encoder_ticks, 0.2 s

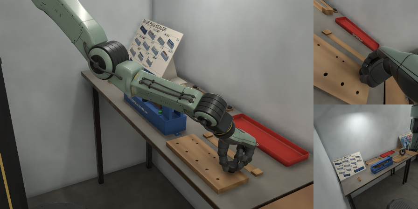R joints 65 43 41 35 -68 -69, 470 -572 46, 0 0 -100, 100 -9 0, 27, tips 20 34 148, 31 80 150, 8 79 149, -14 49 70. Torso joints 686. Base. Camera -225 -1154 671, 51 74 -43, 83 -56 2
2792,2534,2519,2442,1275,1261,27,20,34,148,31,80,150,8,79,149,-14,49,70,686,0,0,2048

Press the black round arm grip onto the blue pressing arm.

2791,2518,2585,2431,1235,1292,12,24,69,135,28,60,143,8,62,142,-14,50,69,686,0,0,2048
